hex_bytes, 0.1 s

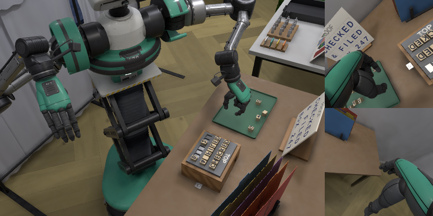R -290 588 562, 0 100 0, 48 -1 -88, 96, tips 15 -12 123, 21 106 124, 4 106 125, -13 107 122, -28 104 102. L 230 804 800, -20 97 13, -81 -24 54, 18, tips 15 -24 124, 15 -70 125, 6 -43 74, -10 -40 66, -21 -39 59. Base. Camera 954, -3 70 72, 100 5 0

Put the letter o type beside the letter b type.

8008008008008008000008008008008008008008008008008008008008008008006947BC7F87DE7F7817D10800800800800800800800800800800800800800800800800800800
